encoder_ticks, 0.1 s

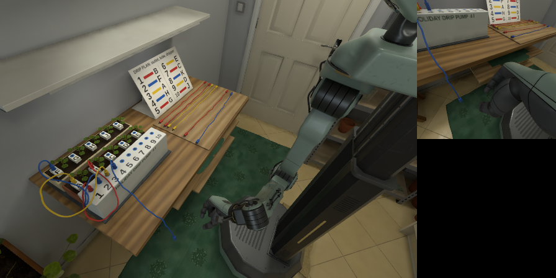R joints -78 1 119 -42 -113 120, 313 360 804, 28 40 -87, 64 -76 -14, 15, tips 19 33 149, 20 80 150, 8 53 90, -13 48 79. Torso joints 570. Base. Camera 206 675 1613, 27 -64 -72, -88 -47 9
1164,2055,3401,1565,767,3408,15,19,33,149,20,80,150,8,53,90,-13,48,79,570,0,0,2048

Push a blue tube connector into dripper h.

1175,2075,3289,1597,767,3461,14,19,32,149,20,80,150,7,52,90,-13,48,80,570,0,0,2048
